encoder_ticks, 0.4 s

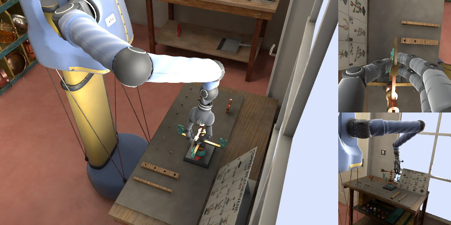R joints 107 40 -129 109 -75 4 -20, 673 -349 255, -12 -24 -96, -99 9 10, 7, tips 0 -16 176, 15 12 178, -15 16 178. Torso joints 903. Base. Camera 887 -1278 1413, -24 65 -72, 95 32 -3
3262,2498,583,3290,1191,2089,1815,7,0,-16,176,15,12,178,-15,16,178,903,0,0,2048

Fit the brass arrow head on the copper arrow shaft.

3263,2498,583,3290,1191,2090,1815,22,0,-25,176,15,24,178,-15,26,178,903,0,0,2048
